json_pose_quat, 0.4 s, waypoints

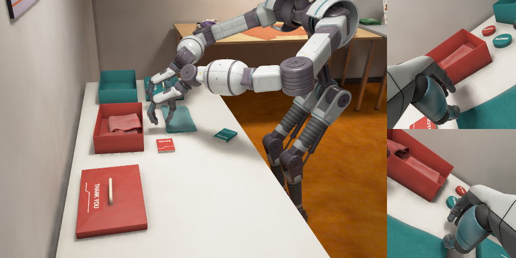R 799 -107 63, 8 -2 -100, 98 -19 9, 32, tips 21 32 153, 30 84 154, 6 84 154. L 844 120 64, 8 -1 -100, -98 19 -8, 32, tips 21 -32 153, 30 -84 155, 6 -84 155. Base. Camera 1205 1530 789, -30 -83 -47, -94 33 2
{"right": {"position": [0.799, -0.107, 0.063], "rotation": [0.035, 0.772, 0.634, 0.025], "gripper": 0.032, "thumb": [0.021, 0.032, 0.153], "index": [0.030, 0.084, 0.154], "middle": [0.006, 0.084, 0.154]}, "left": {"position": [0.844, 0.120, 0.064], "rotation": [0.027, -0.634, 0.772, -0.032], "gripper": 0.032, "thumb": [0.021, -0.032, 0.153], "index": [0.030, -0.084, 0.155], "middle": [0.006, -0.084, 0.155]}, "base": [0.000, 0.000, 0.000]}

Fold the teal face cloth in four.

{"right": {"position": [0.799, -0.107, 0.072], "rotation": [0.032, 0.772, 0.634, 0.023], "gripper": 0.031}, "left": {"position": [0.844, 0.119, 0.073], "rotation": [0.025, -0.634, 0.772, -0.028]}}
